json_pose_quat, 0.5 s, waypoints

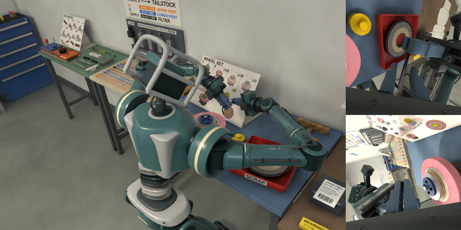R 457 -18 235, 15 94 -30, -4 -30 -95, 4. L 408 -10 233, -7 -77 -64, -6 -63 77, 24. Base. Camera -505 -693 1007, 53 63 -57, 70 -70 -13
{"right": {"position": [0.457, -0.018, 0.235], "rotation": [0.590, -0.804, 0.061, -0.048], "gripper": 0.004}, "left": {"position": [0.408, -0.010, 0.233], "rotation": [0.426, 0.904, -0.041, -0.017], "gripper": 0.024}, "base": [0.000, 0.000, 0.000]}

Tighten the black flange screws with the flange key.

{"right": {"gripper": 0.000}, "left": {"position": [0.426, -0.012, 0.234], "rotation": [0.164, 0.984, -0.063, -0.013]}}
